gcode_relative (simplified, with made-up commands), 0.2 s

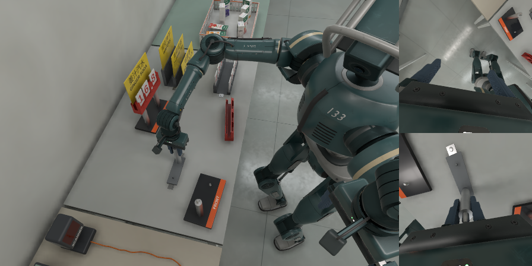R 553 -171 915, 0 0 -100, 82 -58 0, 24. L 297 339 1308, 0 0 -100, 0 -100 0, 110. Base. Camera 546 397 1822, -10 -57 -82, -96 26 -7

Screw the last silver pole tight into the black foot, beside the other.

T1 G91 G1 X-0.3 Y0.5 Z17.7 A0.1 B0.3 C16.6 S17.4
